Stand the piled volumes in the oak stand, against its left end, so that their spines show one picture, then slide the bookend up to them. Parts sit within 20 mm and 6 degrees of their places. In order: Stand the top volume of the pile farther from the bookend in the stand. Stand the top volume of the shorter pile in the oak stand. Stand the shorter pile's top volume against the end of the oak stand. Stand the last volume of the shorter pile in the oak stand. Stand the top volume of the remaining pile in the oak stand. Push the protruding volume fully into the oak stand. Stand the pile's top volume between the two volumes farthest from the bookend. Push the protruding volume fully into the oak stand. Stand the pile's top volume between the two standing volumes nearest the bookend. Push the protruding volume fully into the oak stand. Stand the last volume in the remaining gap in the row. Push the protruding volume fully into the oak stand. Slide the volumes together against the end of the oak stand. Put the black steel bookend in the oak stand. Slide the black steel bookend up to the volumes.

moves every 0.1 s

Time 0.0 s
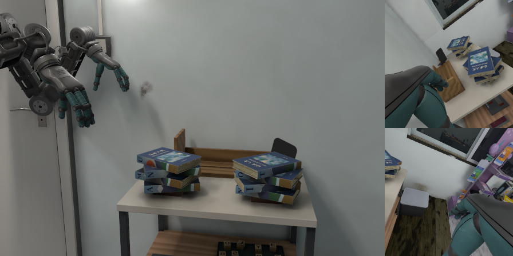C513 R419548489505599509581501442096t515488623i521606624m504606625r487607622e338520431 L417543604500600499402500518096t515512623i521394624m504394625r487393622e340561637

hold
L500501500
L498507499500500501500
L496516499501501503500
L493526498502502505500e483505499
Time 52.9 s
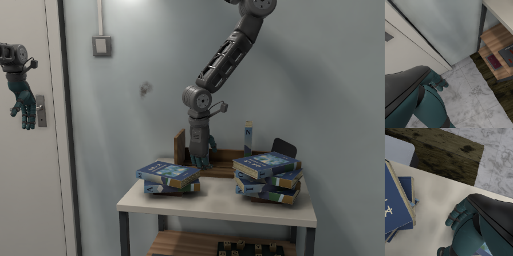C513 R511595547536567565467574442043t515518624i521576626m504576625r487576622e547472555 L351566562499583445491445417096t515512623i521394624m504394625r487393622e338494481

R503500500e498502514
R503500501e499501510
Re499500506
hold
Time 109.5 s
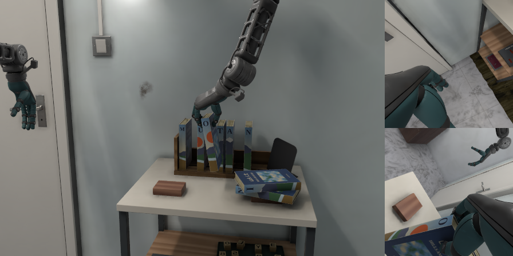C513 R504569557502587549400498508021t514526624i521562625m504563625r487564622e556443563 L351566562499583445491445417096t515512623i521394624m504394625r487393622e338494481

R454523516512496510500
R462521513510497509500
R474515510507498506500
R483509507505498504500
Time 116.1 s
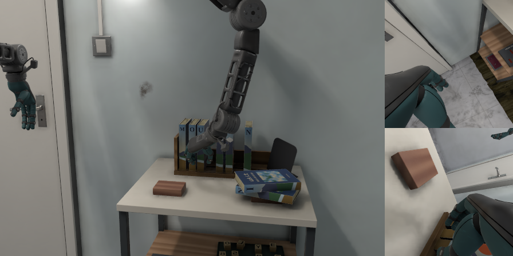C513 R504607579512581557401506511042t515518624i521575625m504575625r487576621e540479563 L351566562499583445491445417096t515512623i521394624m504394625r487393622e338494481

R538483483500484487500
R548488484500481484500
R553491484500479482500
R555491485501478482500
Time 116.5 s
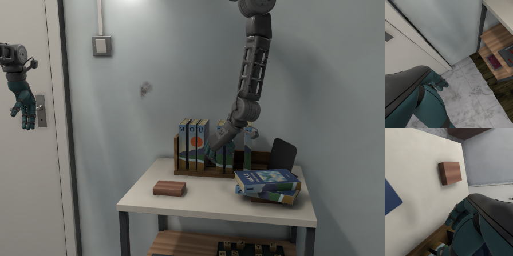C513 R524602572514578561406530483043t515518624i521575625m504576626r487576621e547468563 L351566562499583445491445417096t515512623i521394624m504394625r487393622e338494481

R556491485500478482500
R557491484500478481500
R557492485500478481500
R557493484500478481500
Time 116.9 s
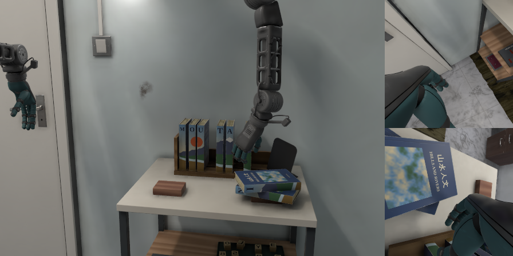C513 R549598566514573567428554456043t515518624i521575625m504576626r487576621e551461563 L351566562499583445491445417096t515512623i521394624m504394625r487393622e338494481

R557493485500478481500
R556494485500478481500
R556495485500478481500
R556497485500479482500
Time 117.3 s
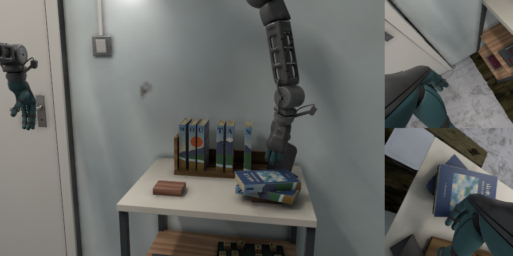C513 R573596559510569571464569438043t515518624i521575625m504576626r487576621e552459561 L351566562499583445491445417096t515512623i521394624m504394625r487393622e338494481

R550498487500481484500
R542498489500484486500
R531498492500488489500
R519499495500493493500
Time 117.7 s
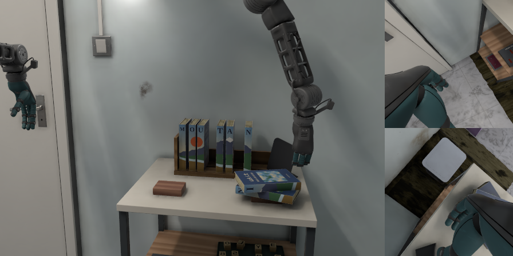C513 R589595555507567573492574433043t515518624i521575625m504576626r487576621e550464558 L351566562499583445491445417096t515512623i521394624m504394625r487393622e338494481

R509500498500497496500
hold
hold
hold
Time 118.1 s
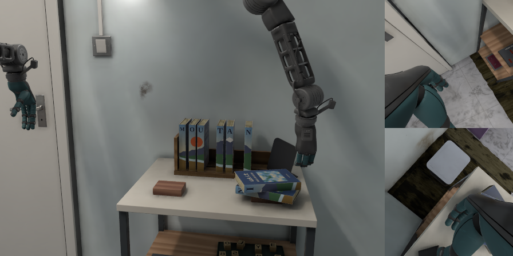C513 R591595555507567574494574433043t515518624i521575625m504576626r487576621e550464557 L351566562499583445491445417096t515512623i521394624m504394625r487393622e338494481

R501505499
R501512499
R499519498
R497521498
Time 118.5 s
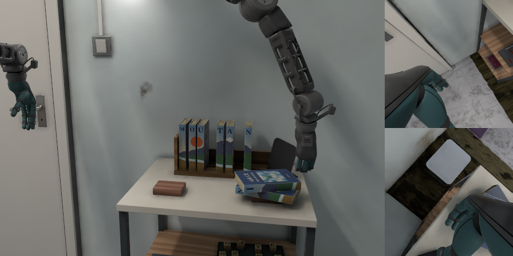C513 R591601554507567574494574433043t515518624i521575625m504576626r487576621e547470555 L351566562499583445491445417096t515512623i521394624m504394625r487393622e338494481

R492517497
R489510497
R488503496
R486500495e504494504
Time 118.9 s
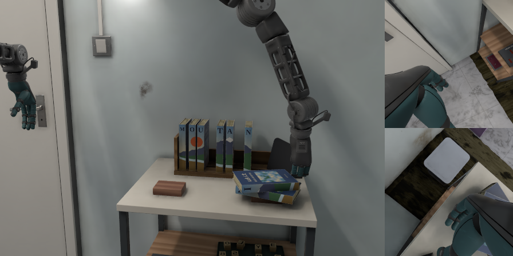C513 R586605553507567574494574433043t515518624i521575625m504576626r487576621e545474554 L351566562499583445491445417096t515512623i521394624m504394625r487393622e338494481

R486499495
R487498496
R490495496
R492491496
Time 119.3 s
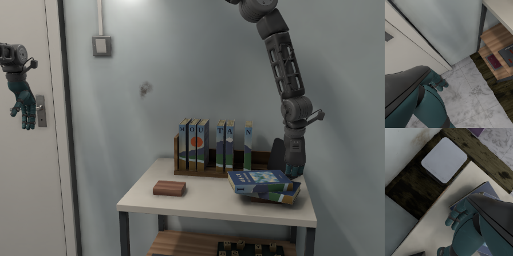C513 R581604551508567574494574433043t515518624i521575625m504576626r487576621e547471555 L351566562499583445491445417096t515512623i521394624m504394625r487393622e338494481

R490487495501502500500
R485484492502506499500
R471487485504511499500
R457493477505516498500
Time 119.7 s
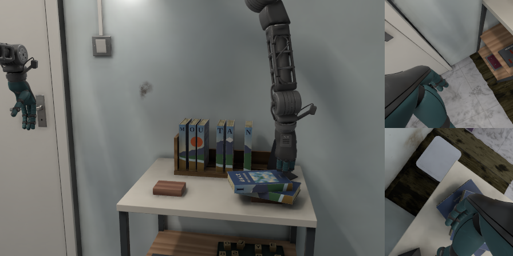C513 R572597546518564575487577437043t515518624i521575625m504576626r487576621e551463555 L351566562499583445491445417096t515512623i521394624m504394625r487393622e338494481

R447497471506520497500
R444499469506521496500
R443500468506521496500
R442500469506521497500
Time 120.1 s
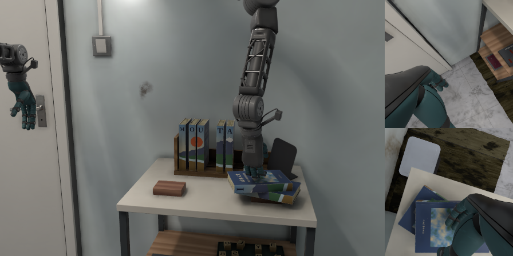C513 R552596534541557571475582448043t515518624i521575625m504576626r487576621e549467550 L351566562499583445491445417096t515512623i521394624m504394625r487393622e338494481

R442500469506521497500e485526482
R444502470506521496500e480530480
R447508472506520497500
R453513475506518497500
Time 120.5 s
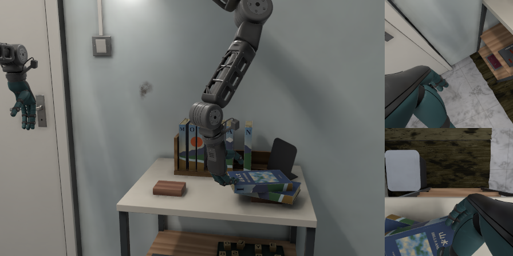C513 R527598520566548558465588467043t515518624i521575625m504576626r487576621e541479541 L351566562499583445491445417096t515512623i521394624m504394625r487393622e338494481

R466514482504513498500
R479512489502508499500
R492507496
hold
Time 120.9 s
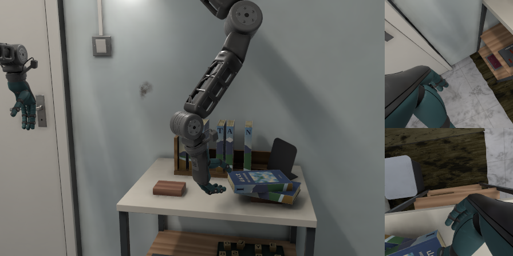C513 R519602515572545552464589473043t515518624i521575625m504576626r487576621e533486534 L351566562499583445491445417096t515512623i521394624m504394625r487393622e338494481

R501500501500500500500
R501500501
hold
hold
R502508504501501498500
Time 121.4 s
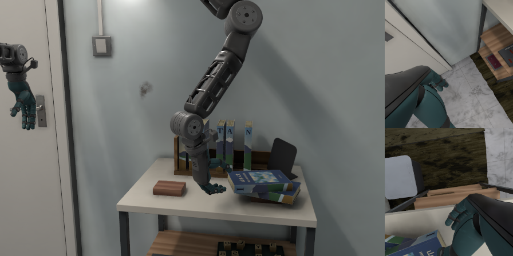C513 R519602515572545552464589473043t515518624i521575625m504576626r487576621e533486535 L351566562499583445491445417096t515512623i521394624m504394625r487393622e338494481

R505517509503502496500
R507522513504503495500
R512521515503503495500
R517514516502502497500
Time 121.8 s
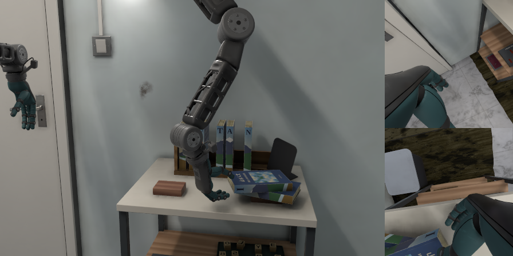C513 R522609519577539552468592478043t515518624i521576625m504576626r487576621e527492534 L351566562499583445491445417096t515512623i521394624m504394625r487393622e338494481

R520506515501501499500t500505500i500495500m500495500r500495500
R522501513
R519500512t500505500i500495500m500494500r500495500
R513500509t500504500i500495500m500494500r500495500
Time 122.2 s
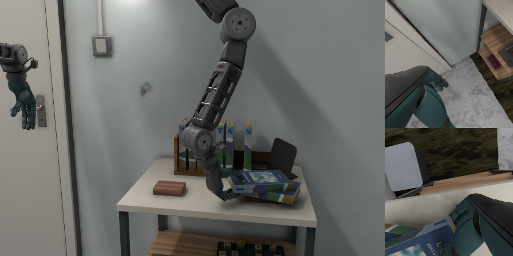C513 R531611526578536551470593480033t515522624i521571625m504571626r487572621e529490537 L351566562499583445491445417096t515512623i521394624m504394625r487393622e338494481

R508500506t500504500i500495500m500494500r500495500
Rt500504500i500495500m500494500r500495500
R502500501t500499500i500495500m500494500r500495500
Rt500505499i500497499m500498499r500498500
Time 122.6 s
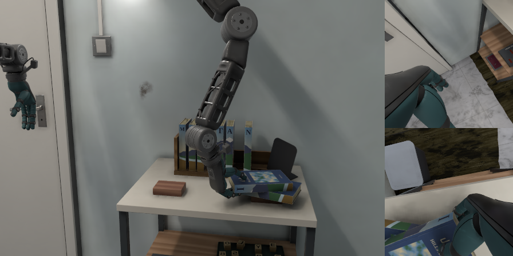C513 R533611528578537551470593480026t515524625i521566626m504565626r487567622e530490537 L351566562499583445491445417096t515512623i521394624m504394625r487393622e338494481

Rt501520494i499491497m500495497r500498499
R500499500t503533488i499486495m500493496r500496499
R500498500t504535486i499482493m501490495
R500495500m501489496
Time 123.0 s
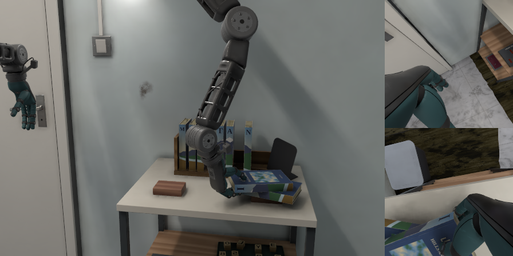C513 R533611528578536551470593480023t515527624i521565625m504565625r487566622e531489537 L351566562499583445491445417096t515512623i521394624m504394625r487393622e338494481

R499491500i499481493r501494498
R500487500m500489496
R501486500
R502485501
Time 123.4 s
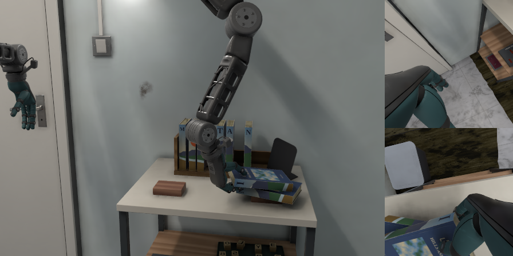C513 R533607528578537551470593480022t517527624i520564625m504564625r487564621e534486538 L351566562499583445491445417096t515512623i521394624m504394625r487393622e338494481

R503485502500500500500
R504485503500500501500t500533487r500499500
R505485503499500501500
R504488503
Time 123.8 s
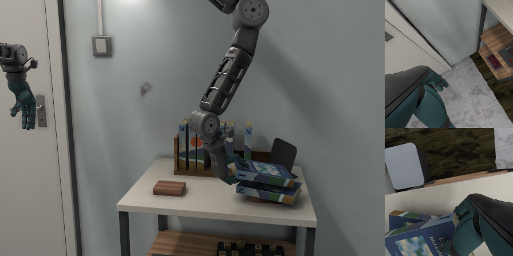C513 R535600529577539550468592479021t518528624i520564625m504563625r488563621e539481541 L351566562499583445491445417096t515512623i521394624m504394625r487393622e338494481

R503492502500500500500
R501496501
R500498500t499533486r500498500
hold
